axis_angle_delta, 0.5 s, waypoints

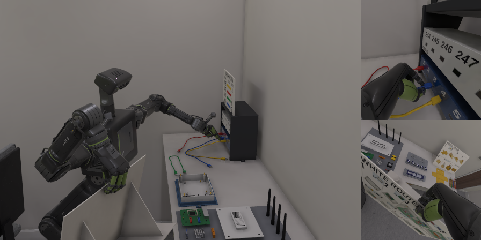R 317 -591 375, -27 1 -96, 96 0 -27, 0, tips 15 37 124, 20 50 125, 4 49 124, -12 46 122, -28 48 109. L 417 624 79, 62 25 -75, 31 -95 -6, 0, tips 13 -37 123, 16 -54 125, 7 -45 63, -10 -43 56, -22 -42 51. Base. Camera 788 -1472 905, -27 91 -32, 96 28 -2

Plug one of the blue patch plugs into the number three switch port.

right position: 0.2 0.1 0.1; rotation: -0.41 0.91 0.00 0.2; thumb: 0.0 2.3 -1.0; index: -0.1 -1.6 -0.7; middle: 0.0 -0.1 -0.1; ring: 0.0 -0.4 -0.2; little: 0.0 0.0 0.0
left position: 1.5 0.1 0.2; rotation: -0.02 -0.63 -0.78 1.6; thumb: 0.3 -1.4 -0.5; index: 0.3 1.7 -0.7; middle: 0.0 0.1 0.1; ring: 0.0 0.0 0.0; little: 0.0 0.0 0.0
base: 0.0 0.0 0.0
